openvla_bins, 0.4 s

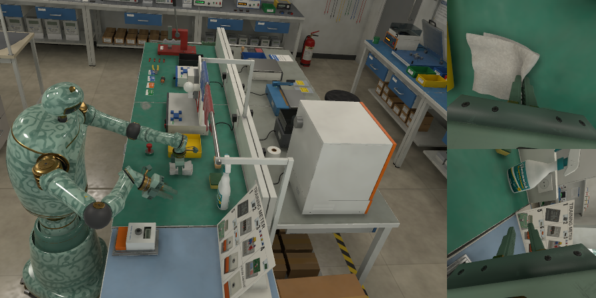R -224 200 1641, 81 41 42, 58 -69 -44, 27. L -231 122 2001, -5 77 64, 10 64 -76, 4. Base. Camera 2107, 9 -81 -58

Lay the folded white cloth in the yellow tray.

128 128 128 128 128 128 62 132 92 118 126 127 129 12 128 128 128
